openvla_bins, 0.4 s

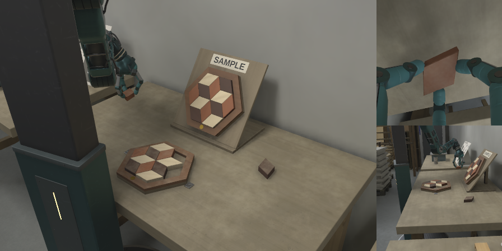R -257 -144 1581, 2 85 52, -100 4 -2, 46, tips 0 -32 152, 29 17 152, -25 14 152. Base. Camera 747, -4 -86 -51

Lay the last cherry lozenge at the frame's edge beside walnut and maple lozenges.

164 162 68 132 149 146 54 128 128 128 128 128 128 128 128 128 128 128 128
